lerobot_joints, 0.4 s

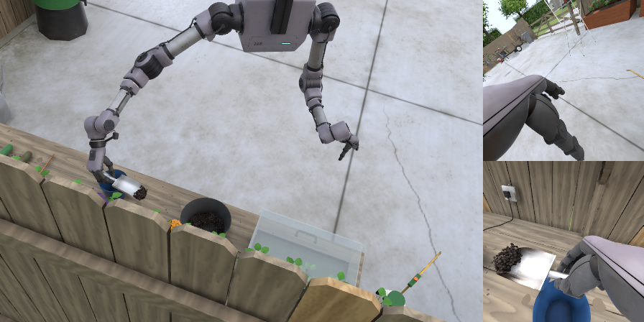R joints 5 57 51 95 -42 -11, 421 -697 169, 22 41 -88, 85 -53 -3, 9, tips 15 33 124, 21 58 126, 5 56 125, -12 43 56, -28 40 51. L joints -4 3 91 -32 -101 121, 330 404 104, 9 6 -99, 52 -85 0, 96, tips 15 12 123, 26 -105 124, 5 -106 125, -16 -106 122, -40 -102 103. Torso joints 711. Base. Camera 1512 -538 1596, -61 21 -77, 19 97 12
{"right_j1.pos": 5.4, "right_j2.pos": 57.1, "right_j3.pos": 50.8, "right_j4.pos": 95.4, "right_j5.pos": -42.2, "right_j6.pos": -11.3, "right_grip.pos": 9, "right_thumb_x.pos": 15.2, "right_thumb_y.pos": 33.3, "right_thumb_z.pos": 124.0, "right_index_x.pos": 21.4, "right_index_y.pos": 58.2, "right_index_z.pos": 125.6, "right_middle_x.pos": 5.0, "right_middle_y.pos": 55.6, "right_middle_z.pos": 124.8, "right_ring_x.pos": -11.7, "right_ring_y.pos": 42.5, "right_ring_z.pos": 55.7, "right_little_x.pos": -27.8, "right_little_y.pos": 40.5, "right_little_z.pos": 50.9, "left_j1.pos": -4.3, "left_j2.pos": 3.2, "left_j3.pos": 91.0, "left_j4.pos": -31.6, "left_j5.pos": -101.2, "left_j6.pos": 121.2, "left_grip.pos": 100, "left_thumb_x.pos": 15.0, "left_thumb_y.pos": 12.0, "left_thumb_z.pos": 123.1, "left_index_x.pos": 25.9, "left_index_y.pos": -105.4, "left_index_z.pos": 124.4, "left_middle_x.pos": 5.0, "left_middle_y.pos": -106.2, "left_middle_z.pos": 125.3, "left_ring_x.pos": -16.1, "left_ring_y.pos": -106.4, "left_ring_z.pos": 121.7, "left_little_x.pos": -39.7, "left_little_y.pos": -102.0, "left_little_z.pos": 103.2, "t1.pos": 710.8, "forward.pos": 0.0, "left.pos": 0.0, "turn_left.pos": 0.0}

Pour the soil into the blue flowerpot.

{"right_j1.pos": 5.3, "right_j2.pos": 57.2, "right_j3.pos": 51.0, "right_j4.pos": 95.7, "right_j5.pos": -42.2, "right_j6.pos": -11.3, "right_grip.pos": 0, "right_thumb_x.pos": 19.4, "right_thumb_y.pos": 61.0, "right_thumb_z.pos": 112.9, "right_index_x.pos": 20.4, "right_index_y.pos": 41.0, "right_index_z.pos": 118.5, "right_middle_x.pos": 5.0, "right_middle_y.pos": 45.4, "right_middle_z.pos": 119.6, "right_ring_x.pos": -11.5, "right_ring_y.pos": 41.9, "right_ring_z.pos": 56.4, "right_little_x.pos": -27.6, "right_little_y.pos": 40.6, "right_little_z.pos": 50.9, "left_j1.pos": -4.3, "left_j2.pos": 3.3, "left_j3.pos": 91.0, "left_j4.pos": -31.4, "left_j5.pos": -101.2, "left_j6.pos": 121.2, "left_grip.pos": 100, "left_thumb_x.pos": 15.0, "left_thumb_y.pos": 12.0, "left_thumb_z.pos": 123.1, "left_index_x.pos": 25.9, "left_index_y.pos": -105.4, "left_index_z.pos": 124.4, "left_middle_x.pos": 5.0, "left_middle_y.pos": -106.2, "left_middle_z.pos": 125.3, "left_ring_x.pos": -16.1, "left_ring_y.pos": -106.4, "left_ring_z.pos": 121.7, "left_little_x.pos": -39.7, "left_little_y.pos": -102.0, "left_little_z.pos": 103.2, "t1.pos": 710.9, "forward.pos": -8.2, "left.pos": -44.7, "turn_left.pos": -9.6}
